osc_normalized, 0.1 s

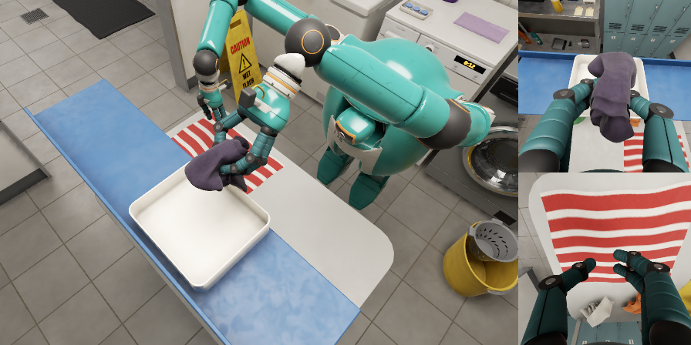R 393 -395 973, 0 0 -100, 1 100 0, 24, tips 0 -21 145, 12 20 147, -12 20 147. L 646 -15 1348, 77 0 -64, 0 -100 0, 16, tips 0 25 145, 12 -6 147, -12 -11 146. Base. Camera 846 239 1809, -41 -37 -83, -70 72 2

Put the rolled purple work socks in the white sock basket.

[0.000, 0.000, 0.000, 0.000, 0.000, 0.000, 0.61, 0.000, 0.000, 0.000, 0.000, 0.000, 0.000, 0.000, 0.000, 0.000, 0.014, 0.000, -0.004, 0.000, 0.000, 0.000, 0.97, 0.000, 0.000, 0.000, 0.000, 0.000, 0.000, 0.000, 0.000, 0.000, 0.000, 0.000, 0.000]
